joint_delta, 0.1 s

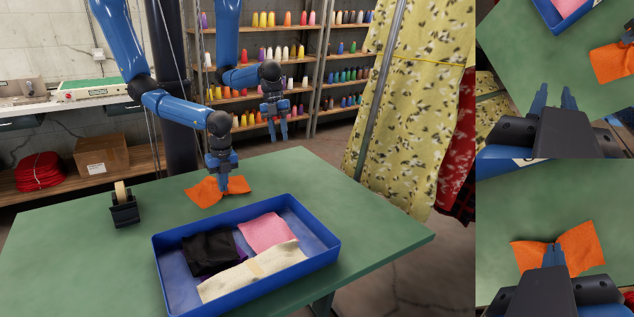R joints -33 12 74 0 -86 34, 440 17 42, 0 0 -100, -3 -100 0, 3. L joints 5 -14 123 2 -87 -50, 422 239 169, 37 0 -93, -65 -71 -26, 30. Torso joints 806. Base. Camera 1112 -232 548, -79 36 -49, 42 91 -1

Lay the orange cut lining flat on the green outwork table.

R500499507500493500501 B500500500
